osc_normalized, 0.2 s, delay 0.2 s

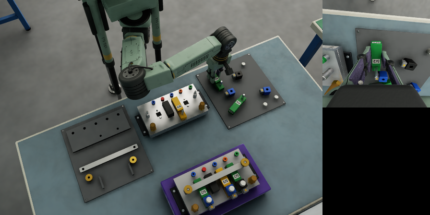R 527 235 38, 0 0 -100, -7 100 0, 25. Base. Camera 1079 -246 1149, -41 17 -90, 41 91 -2

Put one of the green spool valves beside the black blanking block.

[0.030, -0.136, 0.226, -0.001, 0.002, -0.013, 1.00, 0.000, 0.000, 0.000]
